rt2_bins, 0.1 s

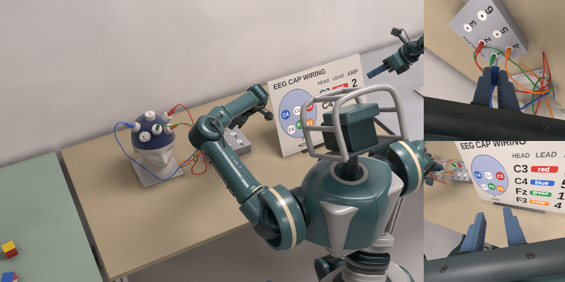R 370 -369 1124, 53 45 -71, 42 -87 -24, 27. L 565 75 936, 48 21 -86, -59 79 -14, 11. Base. Camera -714 753 2116, 69 -32 -66, -45 -89 -3

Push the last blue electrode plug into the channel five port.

0 128 128 128 128 128 128 192 131 127 121 139 120 125 255 128 128 128
